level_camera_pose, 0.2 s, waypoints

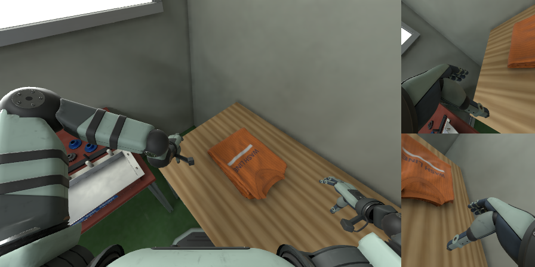R 456 556 151, 2 99 13, 8 -13 99, 81, tips 13 -10 103, 18 89 104, 3 90 105, -11 90 102. L -89 534 330, 7 99 13, -4 13 -99, 81, tips 12 11 103, 18 -89 104, 3 -89 105, -10 -90 103. Base. Head 0 52. Camera 765, 0 79 61, 100 0 0
R614639288502599513508487599081t500500500i500500500m500500500r500500500 L478634332507599513496513401081t500500500i500500500m500500500r500500500 B500500500 E500500

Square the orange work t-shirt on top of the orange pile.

done
